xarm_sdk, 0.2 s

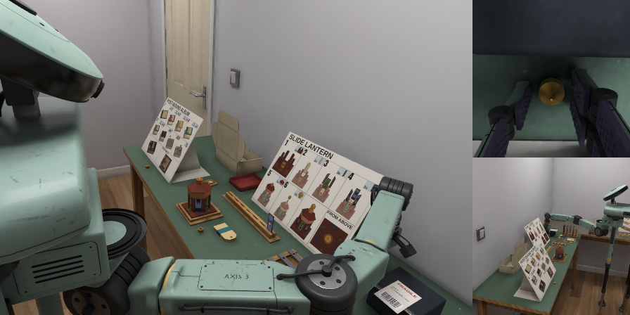R 863 -44 850, 0 0 -100, -100 -9 0, 38. Base. Camera 224 -448 1438, 42 82 -39, 90 -43 6
arm.set_servo_cartesian([862.8, -44.4, 849.5, -179.9, -0.2, -84.9])
arm.set_gripper_position(266)
base.move(0.0, 0.0, 0.0)

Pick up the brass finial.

arm.set_servo_cartesian([862.7, -44.4, 849.6, -179.9, -0.2, -84.9])
arm.set_gripper_position(68)
base.move(0.0, 0.1, 0.0)
